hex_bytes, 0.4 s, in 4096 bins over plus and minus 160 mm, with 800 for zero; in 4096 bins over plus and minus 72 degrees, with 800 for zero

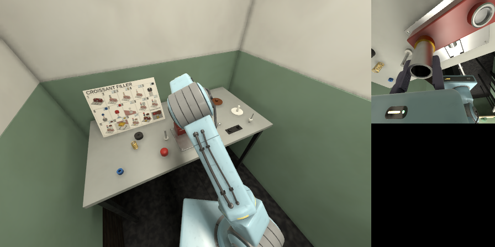R -10 492 566, 0 100 0, 99 0 12, 41. Base. Head 5 45. Camera 646, 0 71 70, 100 0 0

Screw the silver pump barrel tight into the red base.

7BA8018038018009BB907800800800800800
